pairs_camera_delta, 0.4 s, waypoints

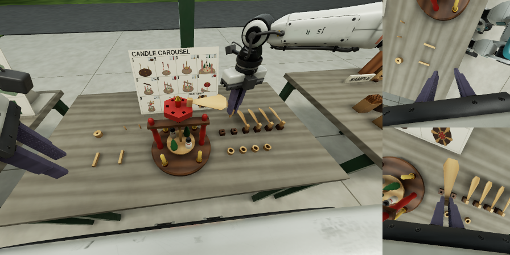R 164 -69 511, 0 64 77, 95 -24 20, 11. L -321 86 307, 0 62 78, 58 63 -51, 45. Base. Head -6 52. Camera 500, 0 -62 -78

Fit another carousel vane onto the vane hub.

R: position x=-94 y=-60 z=-87 rotation rx=+1.2 ry=-18.2 rz=-21.6 grip=-11 | L: position x=+0 y=+0 z=+0 | base forward=+0 left=+0 turn_left=+0.0
